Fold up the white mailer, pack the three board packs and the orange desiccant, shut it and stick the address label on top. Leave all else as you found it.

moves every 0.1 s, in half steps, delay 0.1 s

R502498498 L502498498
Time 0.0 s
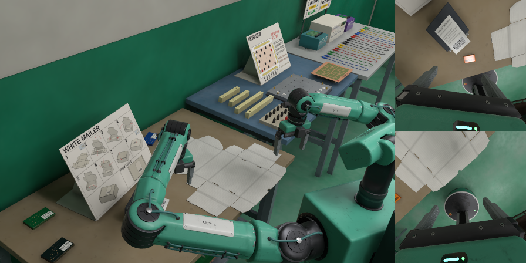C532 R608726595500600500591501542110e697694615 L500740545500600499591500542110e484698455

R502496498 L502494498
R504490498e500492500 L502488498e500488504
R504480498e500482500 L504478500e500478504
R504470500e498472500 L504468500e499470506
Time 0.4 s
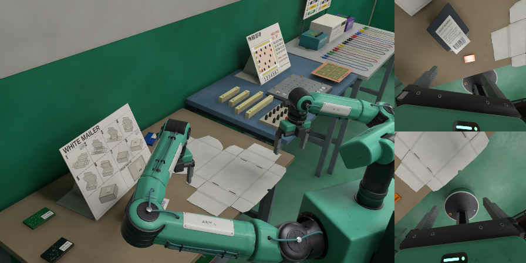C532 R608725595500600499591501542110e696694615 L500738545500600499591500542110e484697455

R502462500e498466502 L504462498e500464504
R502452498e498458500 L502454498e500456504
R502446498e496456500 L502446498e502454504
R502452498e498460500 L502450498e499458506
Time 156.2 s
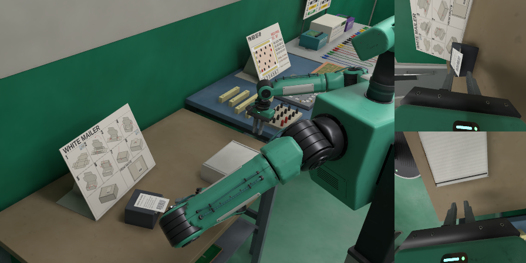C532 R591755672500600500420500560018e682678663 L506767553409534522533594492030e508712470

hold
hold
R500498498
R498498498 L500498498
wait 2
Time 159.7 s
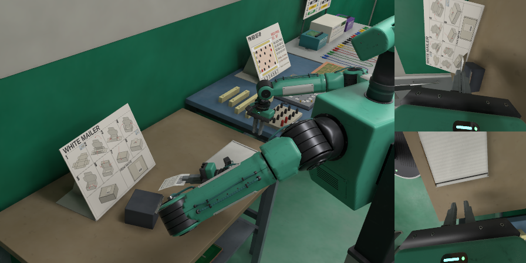C532 R591755672500600500420500560018e682678663 L512752574410534529532594489000e508716485

L578498572502512500500e531540578
L578498574502512500500
L578498574500514500500
L578498572500514500500
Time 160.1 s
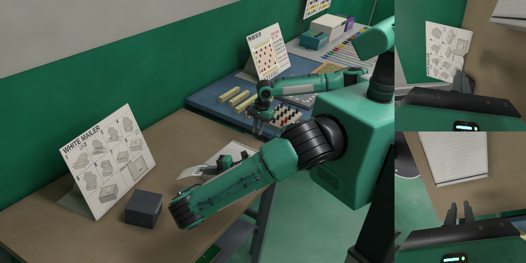C532 R591755672500600500420500560018e682678663 L528752590414534537531594487000e515725501

L578498572500512500500
L576498571500512500500e557534563
L576498571500514500500e558530557
L578500570500514500500e553520563
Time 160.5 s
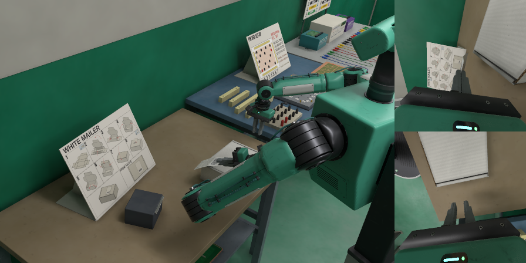C532 R591755672500600500420500560018e682678663 L545752607417534545530594484000e525732516

L578498572502512500500e550512568
L576498571500512500500e551506566
L576498569500514500500e553504565
L573496565e555502563
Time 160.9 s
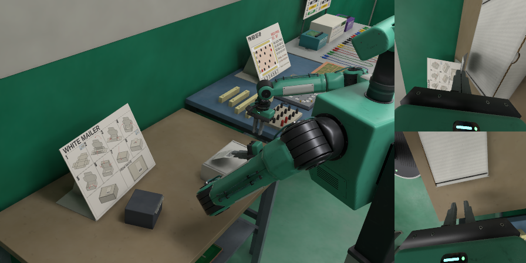C532 R591755672500600500420500560018e682678663 L562753623422534552528594481000e537735531

L566498558500506498500e555500559
L544498537
L518498514
R498498496
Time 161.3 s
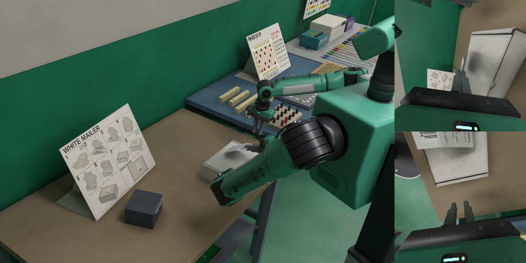C532 R591755672500600500420500560018e682678663 L575753635424534556527594479000e548735542

L498498498
hold
hold
hold
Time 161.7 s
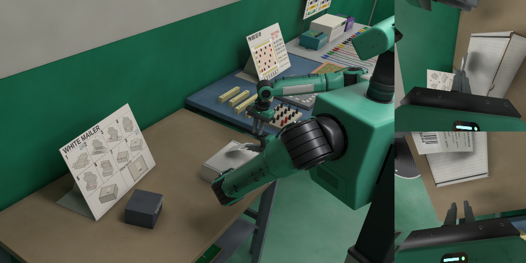C532 R591755672500600500420500560018e682678663 L576753636425534556528594479000e549735542

hold
L498498496
R498496496
L498498496
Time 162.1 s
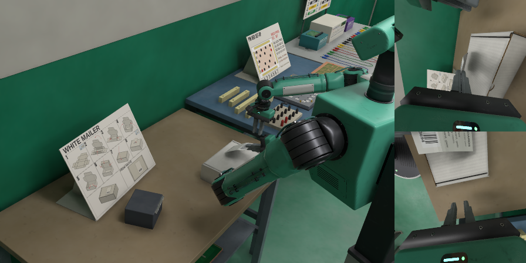C532 R591755672500600500420500560018e682678663 L576752636425534556528594479000e549735542

hold
R498498498
hold
L496504496
L492516497502498500500
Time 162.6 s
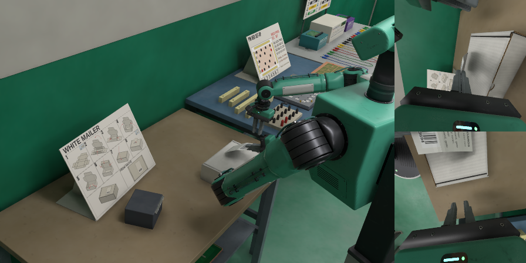C532 R591755672500600500420500560018e681678663 L576752635425534556528594479000e548735542

L492524497
L496526498500498500500
L500526496
L505524493
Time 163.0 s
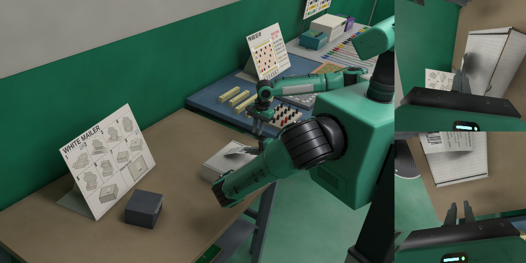C532 R591755672500600500420500560018e681678663 L574757635424534555528594480000e549736541

R482496480 L507524493
R449492452 L507524493
R422488430e423502487 L507524493
R414488423502498498500e416500482 L505522493
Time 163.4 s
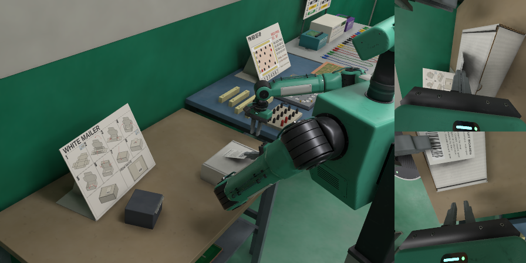C532 R586754667500600500420500560018e677679662 L576763634424534555527594480000e551738539

R416496424e412506476 L505518493
R422510428e415516470 L503510494
R435536440e427526467 L502504496
R455570456e444542465
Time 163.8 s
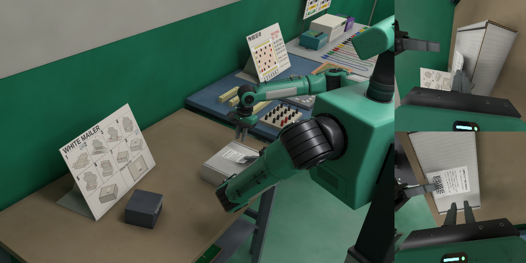C532 R568754652501600500419500559018e659680657 L576767634424534555528594480000e553739539

R479578475e465542472
R493558489 L502498498
R500530498
R504512498
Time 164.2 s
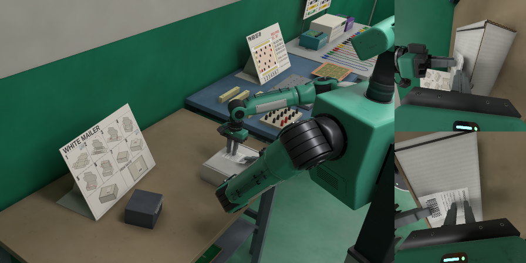C532 R561768646501600500419501559018e650687652 L576767633424534555528594480000e553739539

R504510498500498500500 L502496498500500500514
L502492498
L509490493
L522492484
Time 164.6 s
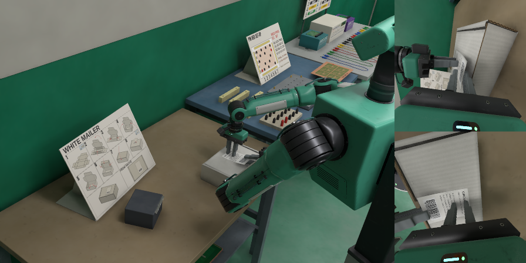C532 R561769646500600500419500559018e650688651 L576767634424534555528594480014e553739539

L533494476e510504499
L535498474e512504499
L531490461e510510485
L525478439e512528451
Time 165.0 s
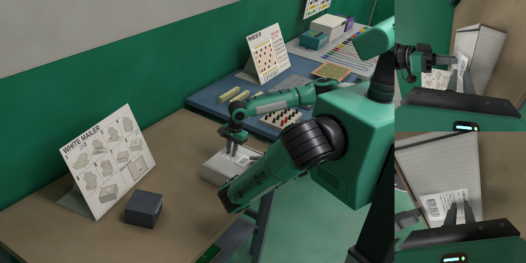C532 R561769646500600500419500559018e650688651 L582766629424534555528594480014e555740538

R506500497 L505470420500500500540e512540415
R511482493 L480468417500500500540e506540394
R522472484 L461468417502500502531e504534384
R540472472 L457468416502500502500e508528378
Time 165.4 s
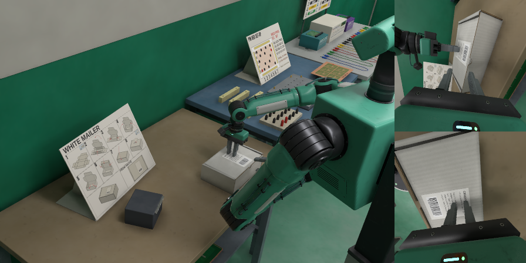C532 R562768645500600500419500558018e651687652 L583760614424535555528594479050e557747522

R549490463 L457470416e503518386
R546506465 L457470416e501508391
R535520476 L465476435e495500421
R516526488 L484488468
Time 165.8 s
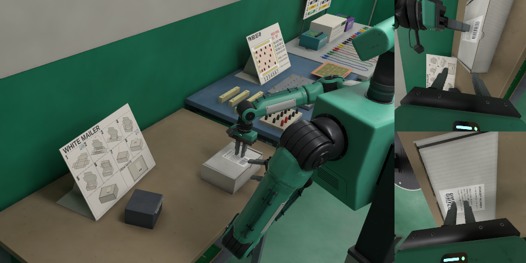C532 R571765639500600501419500558018e659686655 L574754597424535555528594480060e557752497

R504524496 L495496493
R500512500
R502506500
hold
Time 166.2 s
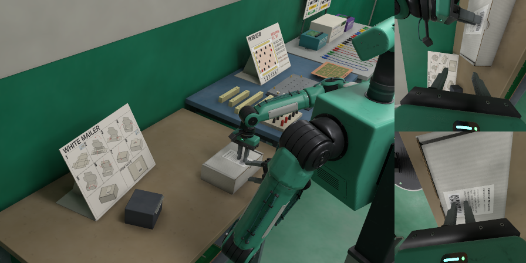C532 R572769637500600500419500558017e660688655 L572752593424534555528594480060e556751492

hold
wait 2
L502500500
L502500502
hold
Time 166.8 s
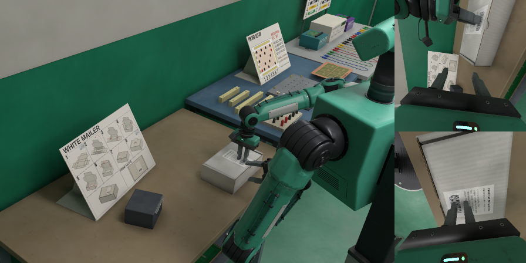C532 R572769637500600500419500558018e660688655 L572753593424534555527594480060e557751492

hold
hold
R504466502
R507428505500500500540
R521410513500500500540
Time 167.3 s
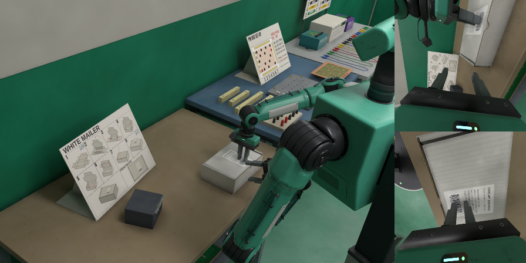C532 R573767637501600500419500558018e661687656 L572753593424534555527594480060e557751493

R540422521500502500540
R557438533e557460525
R570456542
R577464545
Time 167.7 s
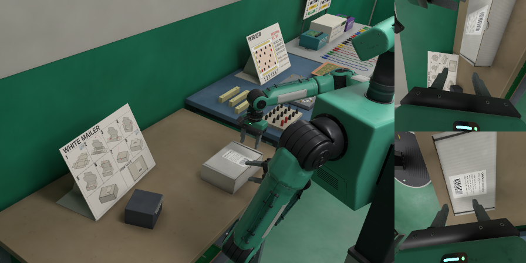C532 R580751642500600500419499559059e670678661 L572753593424534555527594480060e557751492

R575468545
R573468543
R566470540
R541480525
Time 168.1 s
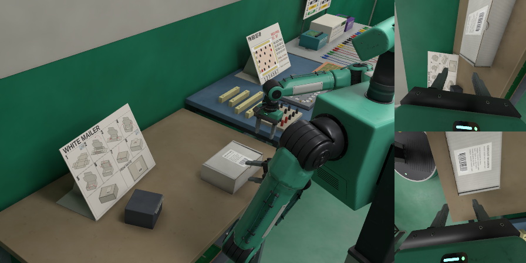C532 R596744652500600500419500559059e688673664 L572753593424534555527594480060e557752492

R517492508
R504498500
R500498500500500498500
R500498498
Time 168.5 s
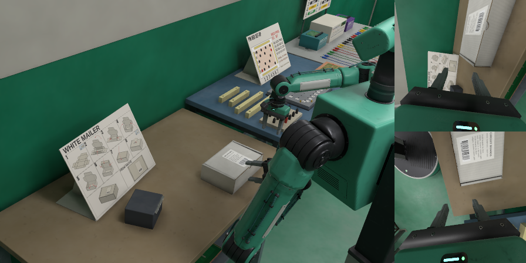C532 R602741656500600500419500559059e694672664 L572753593424534555527594480060e557752493

hold
hold
hold
L500498496
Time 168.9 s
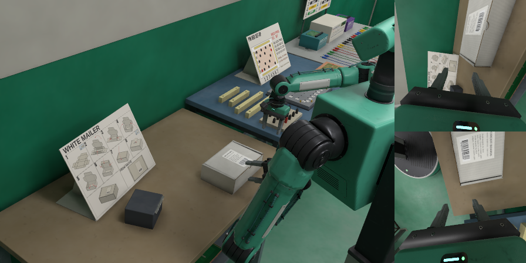C532 R602741656500600500419500559059e694672664 L572753593424534555527594480060e557752493

hold
hold
hold
hold
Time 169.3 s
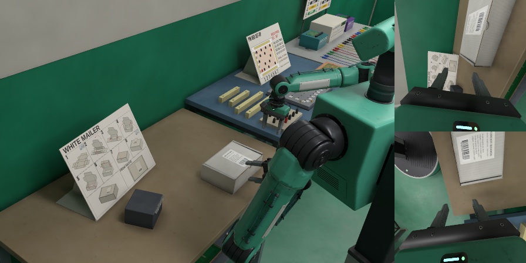C532 R602741656500600500419500559059e694672664 L572753593424534555527594480060e557752492

done
